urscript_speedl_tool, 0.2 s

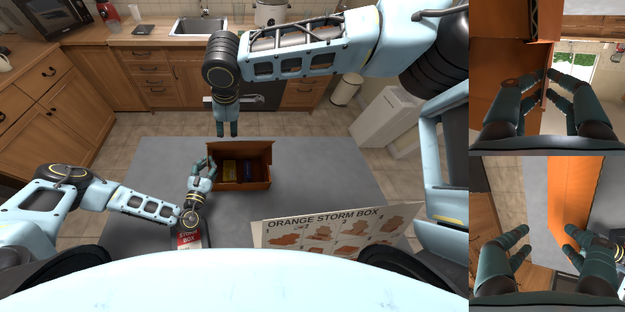R -22 352 342, -1 96 27, 3 27 -96, 51, tips 19 -34 131, 19 34 131, -19 34 131, -19 -34 131. L -101 515 305, 18 6 98, -98 4 17, 0, tips 19 6 130, 19 -7 131, -19 -9 131, -19 4 130. Base. Head 0 57. Camera 663, 0 84 54, 100 0 0

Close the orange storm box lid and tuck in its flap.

speedl(in_tool([-0.039, 0.027, 0.006, -0.13, 0.01, 0.04]), a=5) # right
rq_move(137) # right
set_thumb([0.000, 0.000, 0.000]) # right
set_index([0.000, 0.000, 0.000]) # right
set_middle([0.000, 0.000, 0.000]) # right
set_ring([0.000, 0.000, 0.000]) # right
speedl(in_tool([0.000, 0.000, 0.000, 0.00, 0.00, 0.00]), a=5) # left
rq_move(255) # left
set_thumb([0.000, 0.000, 0.000]) # left
set_index([0.000, 0.000, 0.000]) # left
set_middle([0.000, 0.000, 0.000]) # left
set_ring([0.000, 0.000, 0.000]) # left
set_base([0.000, 0.000, 0.00])
set_head([0.00, 0.00])
